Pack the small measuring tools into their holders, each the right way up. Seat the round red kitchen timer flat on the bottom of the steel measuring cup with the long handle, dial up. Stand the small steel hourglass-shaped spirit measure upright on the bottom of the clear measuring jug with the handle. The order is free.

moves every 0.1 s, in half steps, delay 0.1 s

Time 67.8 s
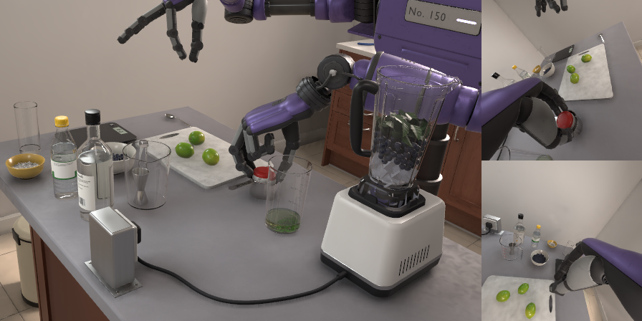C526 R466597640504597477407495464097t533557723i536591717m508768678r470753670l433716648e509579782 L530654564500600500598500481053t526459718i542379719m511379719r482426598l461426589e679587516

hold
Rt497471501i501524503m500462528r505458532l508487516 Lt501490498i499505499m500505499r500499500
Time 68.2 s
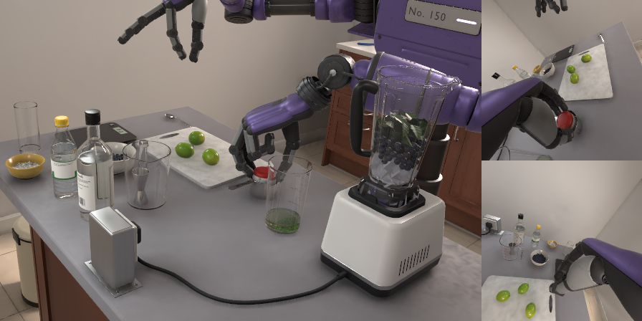C526 R466597640504597477407495464101t532551723i537596718m508760687r471744680l435713652e509579782 L530654564500600500598500481054t526459718i542379719m511379719r482426598l461426589e679587516

Rt496471495 Lt500502500i500498500m500498500r500501500
Rt499495498i500505500m500488500r500486501l502492504 L503494501t500503500i500496500m500496500
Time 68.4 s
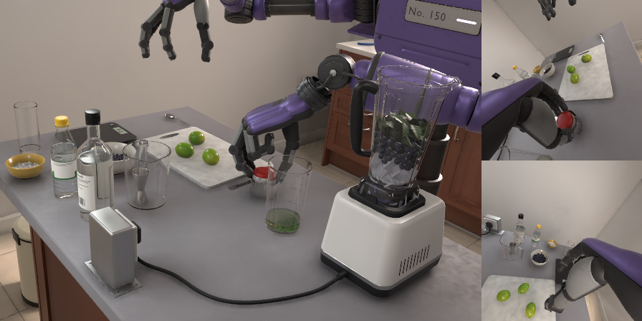C526 R466597641504597477407496464123t527507720i537630719m507682719r478681712l449680681e509579782 L530654564499600500598501481055t526460718i542379720m511379719r482425598l461426589e679587516

Rt500504499m500489500r500489500l500491504 L501482504t500504500i500495500m500495500
Rt500506499m500488500r500489500l500492504 L501466504t500504500i500495500m500494500r500502507l501503506e481488511
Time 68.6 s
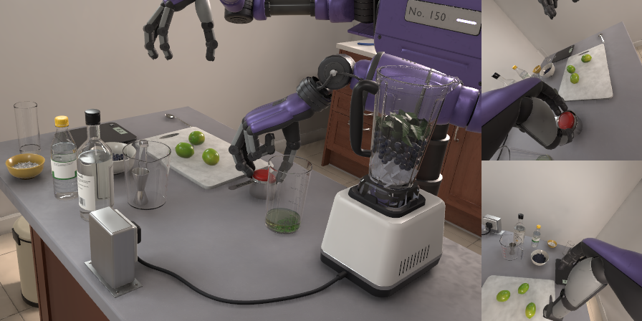C526 R466597640504597477407495464126t526501718i537634719m507671719r478671713l452673684e509579782 L530654564499600500598500481058t526461718i542377719m511377719r483426598l461426589e679587516

Rt500509499m500488500r500488500 L503448503l502505509e479472507
Rt500511500m500488500r500488500l501493503 L503430501r500502513l501502505
